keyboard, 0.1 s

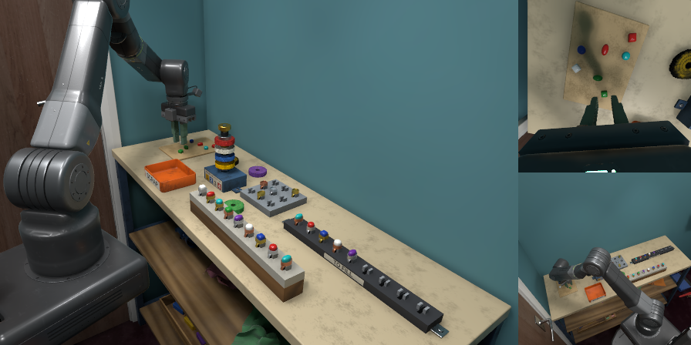R -251 486 1245, 0 100 0, 84 0 -55, 23. Base. Camera 541, 1 43 90, 100 -3 0

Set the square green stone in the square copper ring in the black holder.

> d1 f5 s1 e1
